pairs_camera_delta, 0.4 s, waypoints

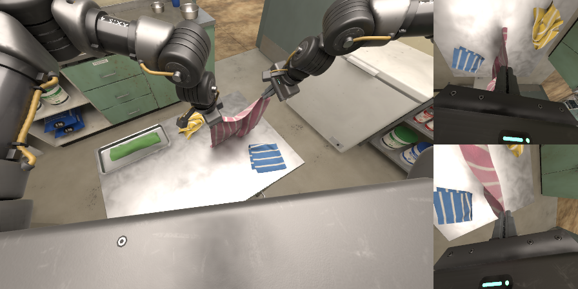R 187 -188 578, -25 14 96, -42 -91 3, 2. L -12 -90 547, 16 19 97, -46 -85 25, 2. Base. Head -7 60. Camera 1535, 1 -50 -87

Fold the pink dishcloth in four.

R: position x=-33 y=+21 z=-54 rotation rx=-2.9 ry=+4.5 rz=+6.5 grip=-2 | L: position x=-47 y=-8 z=-43 rotation rx=+1.4 ry=+2.0 rz=+8.4 grip=-2 | base forward=+0 left=+0 turn_left=+0.0
